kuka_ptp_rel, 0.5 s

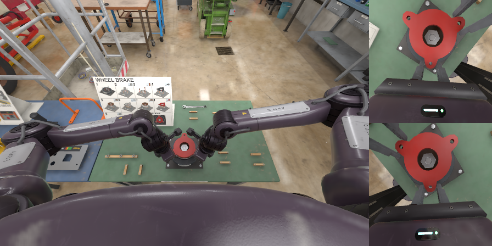R joints 83 37 -113 123 -55 -25 -72, 340 -62 98, 12 21 -97, 86 -50 0, 31. L joints 57 42 -84 122 -72 -33 -81, 339 63 98, 11 -21 -97, -87 -50 1, 31. Torso joints 890. Base. Head 0 57. Camera 126 0 707, 54 0 -84, 0 -100 0

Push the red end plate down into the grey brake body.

R: PTP_REL {A1 -0.97, A2 -0.16, A3 -0.53, A4 -1.01, A5 1.12, A6 -0.62, A7 -1.24}
R: GRIP(0.0)
L: PTP_REL {A1 -0.79, A2 -0.02, A3 -0.55, A4 -1.18, A5 1.60, A6 -0.62, A7 -1.78}
L: GRIP(0.0)
